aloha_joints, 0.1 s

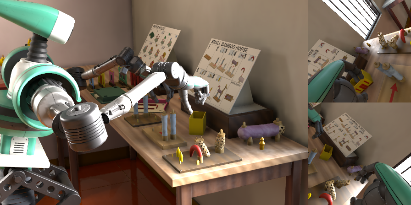R joints 61 87 -34 121 -90 46 -172, 533 -268 213, 30 16 -94, 83 44 34, 40, tips 15 19 124, 23 74 125, 6 75 125, -10 40 66, -21 39 59. L joints 75 42 -53 118 49 -74 24, 556 60 149, 25 0 -97, -77 61 -20, 32, tips 15 -23 124, 24 -70 125, 7 -70 125, -10 -40 65, -21 -38 58. Torso joints 165. Base. Camera -107 -1528 635, 35 89 -28, 93 -38 -3
[1.303, 0.734, -0.918, 2.059, 0.862, -1.292, 0.412, 0.33, 0.015, -0.023, 0.124, 0.024, -0.070, 0.125, 0.007, -0.070, 0.125, -0.010, -0.040, 0.065, -0.021, -0.038, 0.058, 1.067, 1.527, -0.587, 2.119, -1.576, 0.810, -3.010, 0.42, 0.015, 0.019, 0.124, 0.023, 0.074, 0.125, 0.006, 0.075, 0.125, -0.010, 0.040, 0.066, -0.021, 0.039, 0.059, 0.165, 0.000, 0.000, 0.000]

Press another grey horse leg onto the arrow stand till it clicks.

[1.244, 0.820, -0.868, 2.128, 0.807, -1.315, 0.570, 0.34, 0.015, -0.023, 0.124, 0.024, -0.071, 0.125, 0.006, -0.071, 0.124, -0.010, -0.040, 0.066, -0.021, -0.038, 0.059, 1.067, 1.526, -0.588, 2.119, -1.577, 0.810, -3.009, 0.42, 0.015, 0.019, 0.124, 0.023, 0.074, 0.125, 0.006, 0.075, 0.125, -0.010, 0.040, 0.066, -0.021, 0.039, 0.059, 0.165, 0.000, 0.000, 0.000]
